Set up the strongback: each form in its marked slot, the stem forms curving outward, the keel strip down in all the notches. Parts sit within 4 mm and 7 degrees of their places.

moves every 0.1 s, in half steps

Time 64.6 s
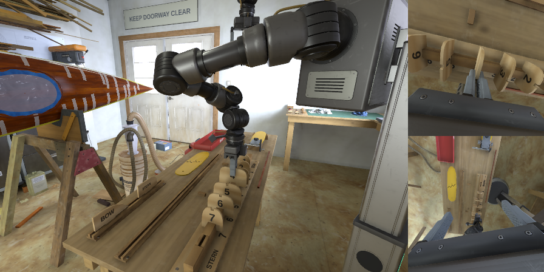C516 R552468502500600500600500495110e619400486 L532591424500600500540500592005e478499405

L502506501
L500508500
L500510500
L500512500
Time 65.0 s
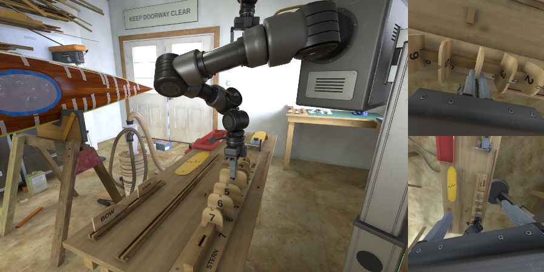C516 R552468502500600500600500495110e619400486 L532593424500600500540500592005e479500404

L500512500
L500512500
L500512500
L500512500
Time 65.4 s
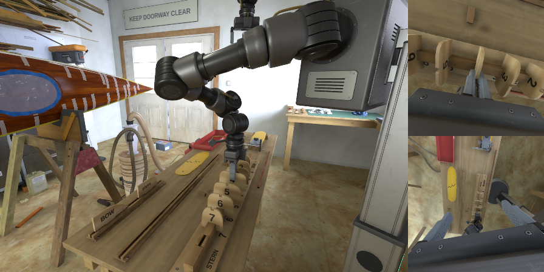C516 R552468502500600500600500495110e619400486 L532596424500600500540500592005e479502403

L500510500
L500512500
L500512500
hold
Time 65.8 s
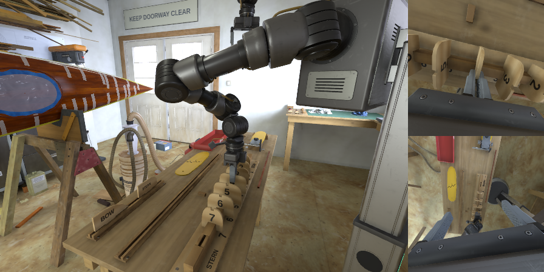C516 R552468502500600500600500495110e619400486 L532598424500600500540500592005e479504402

hold
hold
L500500500499500502526
hold
hold
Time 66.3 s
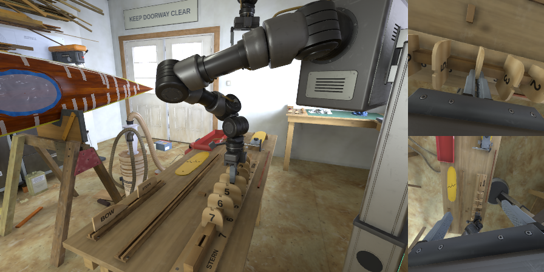C516 R552468502500600500600500495110e619400486 L532598424500600500540500592005e479504403

hold
hold
hold
L502490501e496490505
